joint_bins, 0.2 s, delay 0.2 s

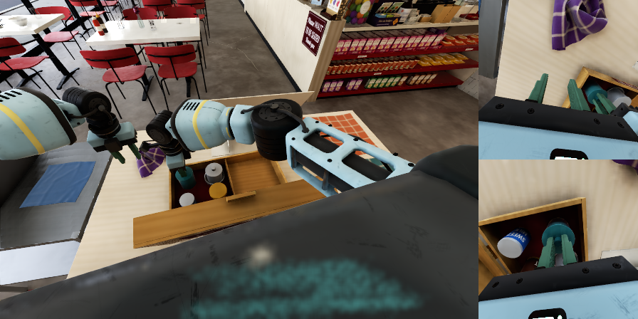R joints 91 -8 -103 49 91 -75 -30, 513 66 94, -1 1 -100, 100 -3 -1, 14. L joints 101 30 -103 71 -86 77 -135, 570 219 164, 1 0 -100, 7 -100 0, 40. Torso joints 502. Base. Head -17 52. Camera 106 -23 621, 59 -18 -78, -30 -96 0

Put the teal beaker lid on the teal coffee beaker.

128 128 128 128 128 128 128 71 128 128 128 128 128 128 128 92 128 128 128 128 128 128
